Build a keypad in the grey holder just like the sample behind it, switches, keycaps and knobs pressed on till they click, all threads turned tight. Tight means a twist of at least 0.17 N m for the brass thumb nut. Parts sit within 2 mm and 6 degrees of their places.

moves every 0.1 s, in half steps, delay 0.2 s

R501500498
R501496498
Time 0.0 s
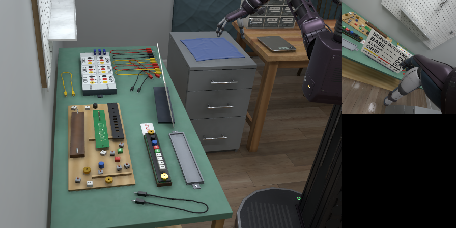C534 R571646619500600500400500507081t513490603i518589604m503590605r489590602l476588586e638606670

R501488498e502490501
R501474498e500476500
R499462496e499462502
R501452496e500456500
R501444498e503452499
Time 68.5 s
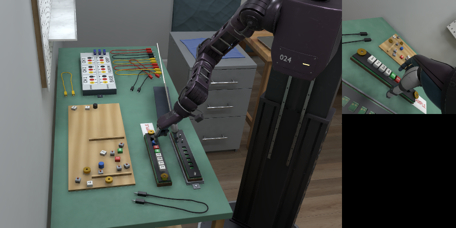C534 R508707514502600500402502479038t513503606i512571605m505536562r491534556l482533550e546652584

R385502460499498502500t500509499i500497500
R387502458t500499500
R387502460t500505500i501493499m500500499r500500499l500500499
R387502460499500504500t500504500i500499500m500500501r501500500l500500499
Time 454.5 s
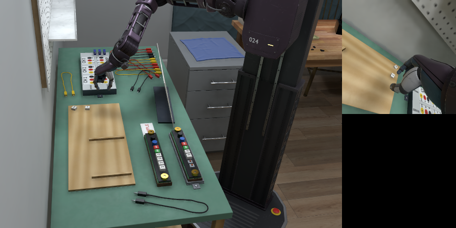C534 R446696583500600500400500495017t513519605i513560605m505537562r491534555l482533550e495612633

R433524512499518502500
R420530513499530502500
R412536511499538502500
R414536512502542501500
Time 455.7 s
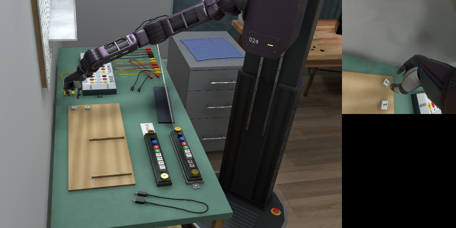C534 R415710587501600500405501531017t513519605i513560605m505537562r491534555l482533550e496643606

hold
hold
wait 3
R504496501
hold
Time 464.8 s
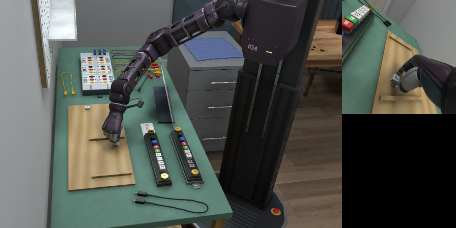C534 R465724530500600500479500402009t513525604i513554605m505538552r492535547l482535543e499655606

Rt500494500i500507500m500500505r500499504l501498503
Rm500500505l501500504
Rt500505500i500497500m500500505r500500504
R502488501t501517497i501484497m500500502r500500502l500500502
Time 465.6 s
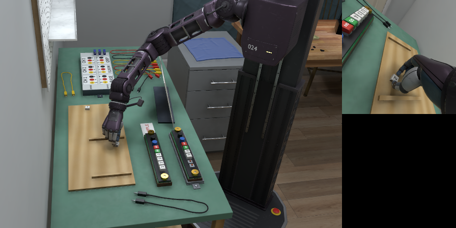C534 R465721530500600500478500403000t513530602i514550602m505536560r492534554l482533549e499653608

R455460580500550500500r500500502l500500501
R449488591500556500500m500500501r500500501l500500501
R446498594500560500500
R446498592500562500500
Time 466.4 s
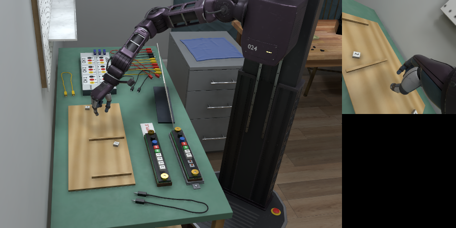C534 R447708560500600500420500439017t513519604i513560605m505536562r492534555l482533550e497637628

R442500599502554501500
R449510591500546500500
R460526569500534500500
R477538543502522501500
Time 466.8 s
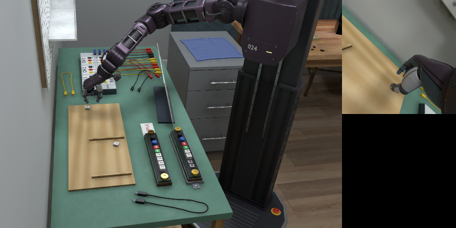C534 R435708580500600500403500477017t513519604i513560605m505536562r492534555l482533550e498634631

R492538518
R499526502
R501512496500500500500
hold
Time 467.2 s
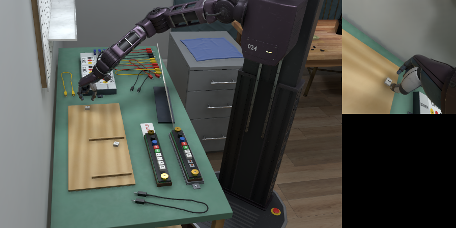C534 R428715590500600500400500494017t513519604i513560605m505536562r492534555l482533550e499639630

hold
hold
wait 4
R502516501500498500500
R502534501500496500500
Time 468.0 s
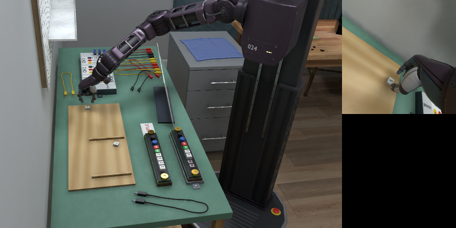C534 R428716590500600500400500494017t513519604i513560605m505536562r492534555l482533550e499641629

R503540499
R503528499
R503514499
hold
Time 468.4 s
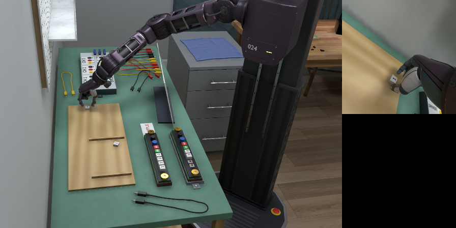C534 R428722590500600500400500492017t513519604i513560605m505536562r492534555l482533550e500645626

hold
hold
Rt500505500i500495500
hold
Ri500494500
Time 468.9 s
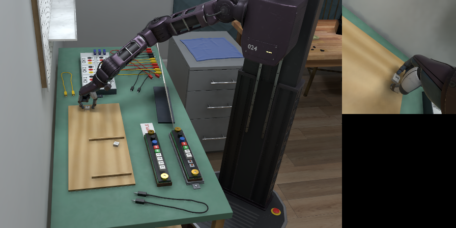C534 R428724590500600500400500492017t513519604i513560605m505536562r492534555l482533550e501647625

Rt500504500i500494500
Rt500503500i500494500
Rt500503500i500494500
Rt500504499i501493498
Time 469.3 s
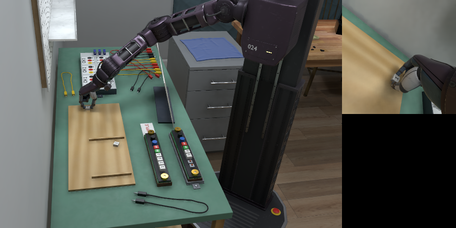C534 R428724590500600500400500492008t513524604i513553606m505536562r492534555l482533550e501647625

Rt501517495i503482493m500500498r500500498l500500499
Rt503528488i505473486m500500497l501500498
Rt504532485i506471484r500500497
Rt504533485i506471484m500500497l501500498
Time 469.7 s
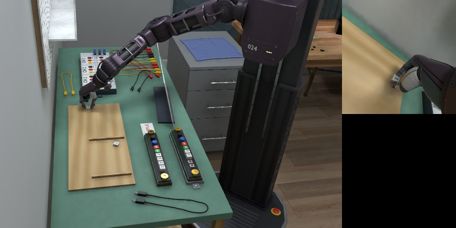C534 R428724590500600500400500492006t512524605i513550605m505536561r492534554l482533549e501647625

Rt505531485m500500497r500500498l500500498
Rt505531485r500500498
Rm500500497r500500498l500500498
hold
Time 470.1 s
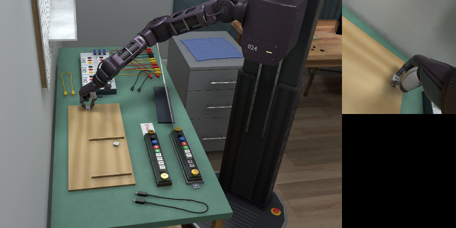C534 R428724590500600500400500492005t512526604i513550605m505536557r492534552l482533547e501647625

Rm500500497r500500498l500501498
hold
R503494499
R503482499m500501499r499501499l500501499e498482499
R502464501e498464499
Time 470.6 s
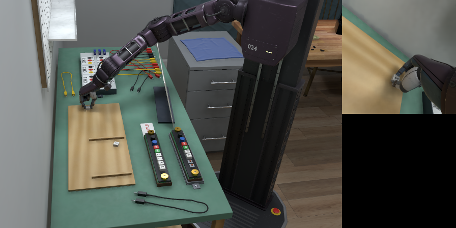C534 R428724590500600500400500492005t512526604i513550605m506536554r492534549l482534544e501647625

R503450499e500452500
R503446499e499450502
R503448499t506531485r500501499e499452502
R503454499e500456500
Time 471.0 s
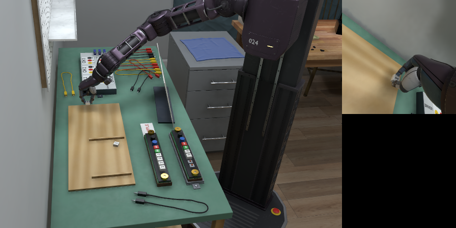C534 R428716590500600500400500492005t512526604i513550605m506537553r491534548l482535543e500641626

R503456499e501458498
R503460499e501462496
R503470499e503470492
hold
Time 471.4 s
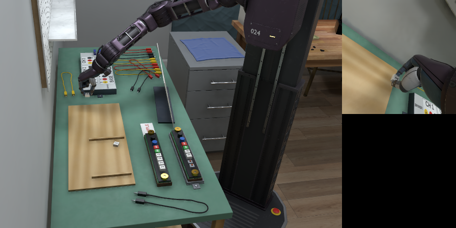C534 R428707590500600500400500492005t513526604i513550605m506537553r491535548l482535543e500631626

hold
hold
hold
hold
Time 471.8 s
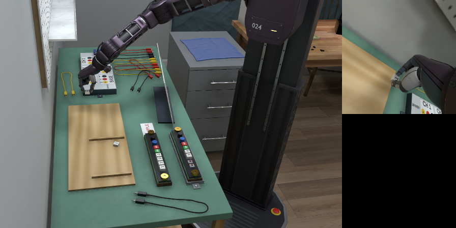C534 R429704590500600500400500492005t513526604i513550605m506537553r491535548l482535543e501627625

R522502497500504500500
R540506492500512500500
R554508489500534500500
R554508489500558500500
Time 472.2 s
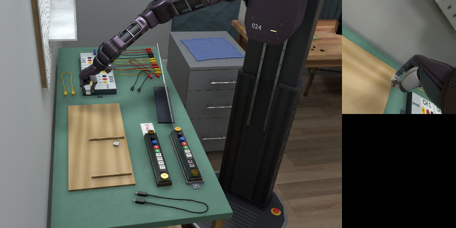C534 R431705589500600500400500494005t513526604i513550605m506537553r491535548l482535543e501627626

R550508489502570501500
R546508488502570501500
R546508488500560500500
R546510488500546500500
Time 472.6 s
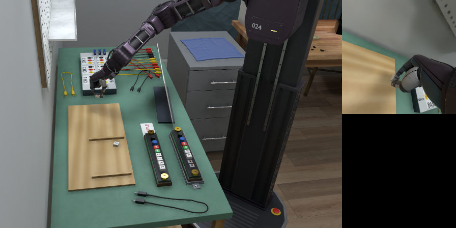C534 R441706588500600500406500533005t513526604i513550605m506537553r491535548l482535543e505633627

R539512492500526500500
R527512494
R516508497501502498500
hold
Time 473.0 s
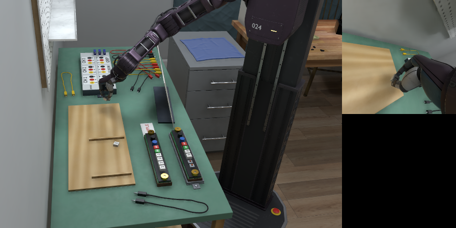C534 R449709586499600500418500558005t513526604i513550605m506537553r491535548l482535543e508640623

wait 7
R501498498
hold
hold
hold
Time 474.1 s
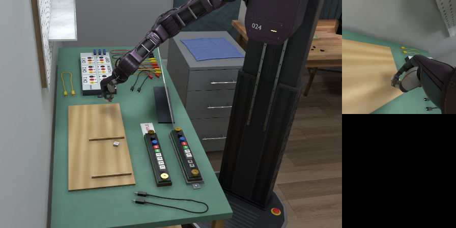C534 R450709586500600500418500558005t513526604i513550605m506537553r491535548l482535543e509641622

B502502500
B508508500
B516516500
B525525501
B533532501
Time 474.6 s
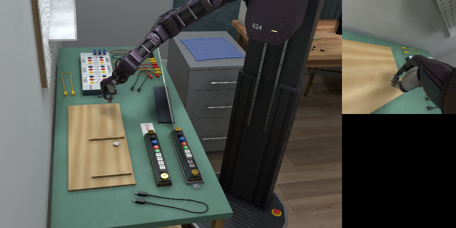C534 R451710584500600499418501558005t513526604i513550605m506537553r491535548l482535543e509641621

B539538501
B543543501
B546547501
B548547501
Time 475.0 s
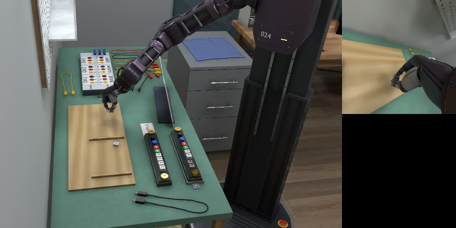C534 R455709563500600500418500557005t513526604i513550605m506537553r491535548l482535543e513641603

B548547501
B546545501
B541541501
R501498503 B536536501
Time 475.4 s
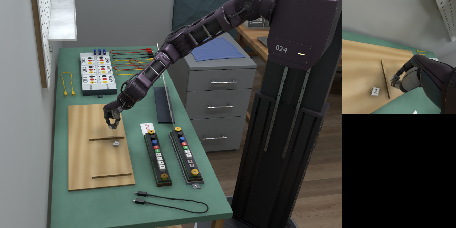C534 R461709535500600500418500557005t513526604i513550605m506537553r491535548l482535543e519641576

B529529501
B521520501
B512512500
hold
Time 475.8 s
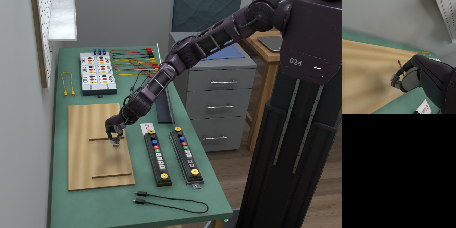C534 R466709515500600500418500557005t513526604i513550605m506537553r491535548l482535543e524641554

hold
hold
hold
hold
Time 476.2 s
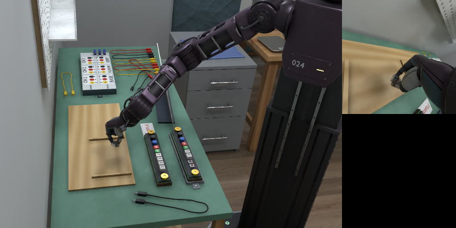C534 R466709513500600500418500557005t513526604i513550605m506537553r491535548l482535543e525641550

hold
hold
hold
R503510499
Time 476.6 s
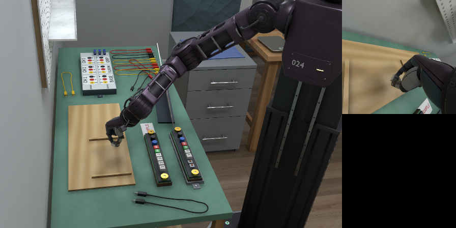C534 R466709513500600500418500557005t513526604i513550605m506537553r491535548l482535543e525641550

R503524499
R503542499
R501550498
R503550499
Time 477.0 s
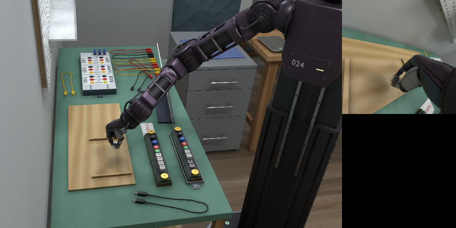C534 R466713513500600500418500557005t513526604i513550605m506537553r491535548l482535543e525642549

R503542499
R502530501
R500518500
hold
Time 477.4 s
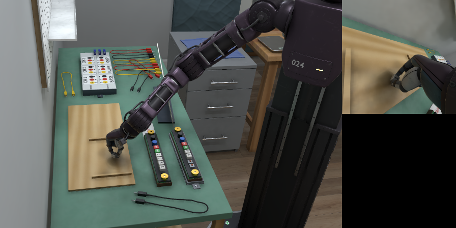C534 R466723513501600500418501557005t513526604i513550605m506537553r491535548l482535543e527646544

hold
hold
Rt502517494i503484494
Rt500501500i500500501
Rt500498500i500502500
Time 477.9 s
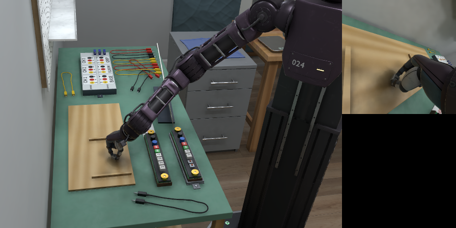C534 R466724513500600500418500557005t513526604i513550605m506537553r491535548l482535543e528647542

Rt500496500i499504500
Rt500493499i499510499m500500502r500500501l500500501
Ri499512500m500499504r500500503l500499503
Rt500494500i499512500r500499503
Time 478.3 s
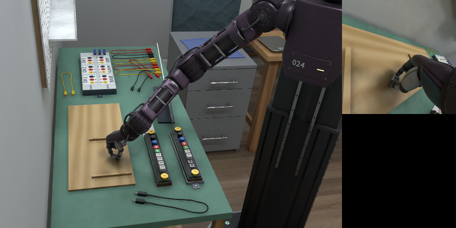C534 R466724513500600500418500557009t513522605i514551605m506537553r491535548l482535543e528647542

Ri499510500m500499506r500499506l501498503
Rt500501500i499508500m500500505r500499504l501499503
Rt500504500i500503500m500500505r500499504l501499504
R502494501500498500500t500515497i501487498m500500501r500500501l500500502
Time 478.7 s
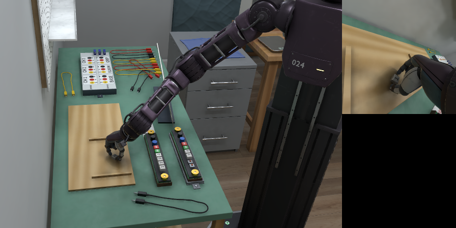C534 R466724513500600500418500557020t513516604i513561605m506536557r492534551l482533546e528647542

R502478501500492500500t502526493i503475494m500500498r500501498l500501499
R502472501500474500500t503530489i505469489r500500497l501500498
R503478499500450500500t499490502i499508502m500500502r500500501l500500501
R503488499500430500500i498516505m500500502r500500502
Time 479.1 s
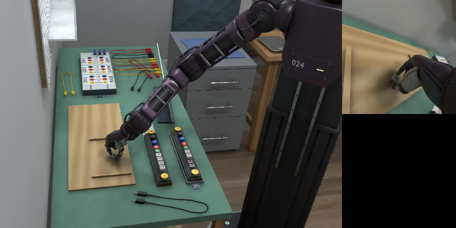C534 R466722513500600500417500555003t513529602i513553603m506536561r492534554l482533549e528646544

R501492498500424500500r500500502e483452551
R501492498500424500500m499500501r500500501e479448544
R502492501500424500500t500497501e479448533
R503492499500424500500e478450522
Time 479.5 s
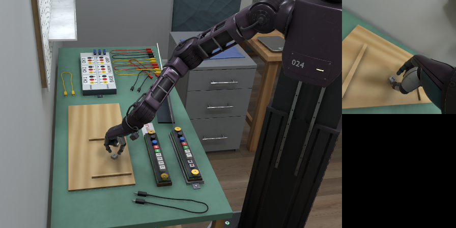C534 R466719513500600500401500516014t512521604i513559605m506536562r492534555l482533550e525639554

R503494499498422499500e470450509
R501494498498430499500
R500494500500440500500
R501494498500446500500
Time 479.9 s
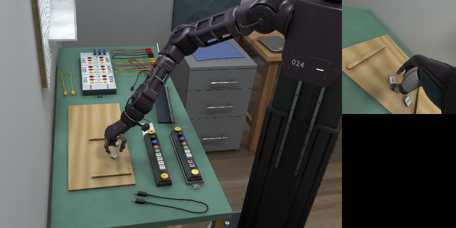C534 R467718512500600500407500462017t512518605i513560606m505536562r492534555l482533550e521629559

R502492501500450500500
R499486502500452500500
R501488503500464500500
R504496501500482500500
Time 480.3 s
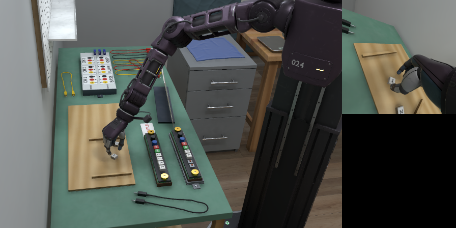C534 R466717512500600500429500429017t512518605i513560606m505536562r492534555l482533550e514621555

R508502501
hold
hold
hold
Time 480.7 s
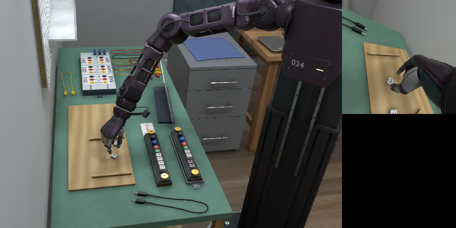C534 R466716512500600500442500418017t512518605i513560606m505536562r492534555l482533550e511618552

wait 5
R500518500500494500500
R497536501501488498500
R498538499501490498500
R501526498500494500500
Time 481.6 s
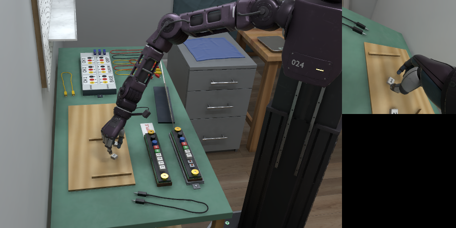C534 R466717513500600500443500418017t512518605i513560606m505536562r492534555l482533550e511619551

R504514499
hold
hold
Rt500507500i500494500
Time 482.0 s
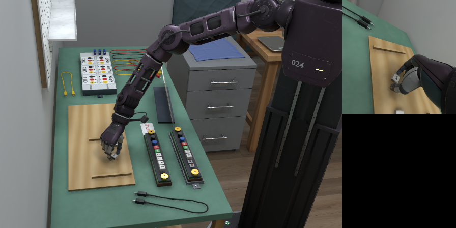C534 R466724513501600500448500415017t512518605i513560606m505536562r492534555l482533550e512626546

hold
Ri500493500
Rt500505500i500493500
Rt500505500i500493500
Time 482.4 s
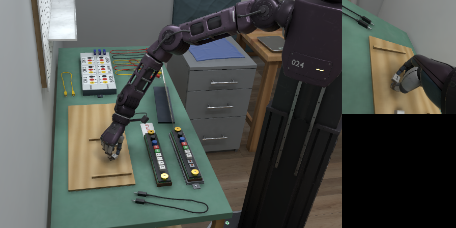C534 R466724513500600500448500415011t512523605i513557606m505536562r492534555l482533550e512626546

Rt500503500
Rt501512496i502486495m500500499r500500499l500500499
Rt503523490i505475488m501500497r500500498l501500498
R503496499t504532484i507468482
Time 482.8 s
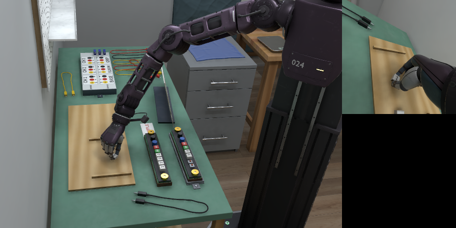C534 R466723513500600500448500415006t512526605i512553607m505536562r492534555l482533550e512626546

R501474498500502500500t504532484i506470484m500500497r500500498l501500498
R503452499500506500500t504533484i506470484m500500497r500500498l501500498
R511450497500508500500r500500498
R522464497500508500500i506469483m500500497r500500498l500500498
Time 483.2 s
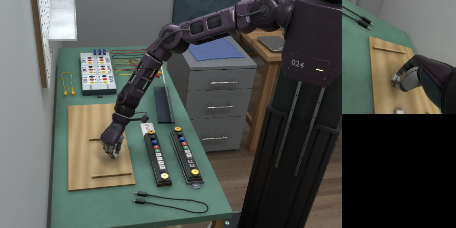C534 R466722513501600500447500415004t512526604i513550605m506536560r492534553l483533548e512624547

R527472494500508500500
R530474493500510500500t506532484m500500497r500500498l500500498
R530474491500510500500
R530474491500510500500m500500498r500500498l500501498
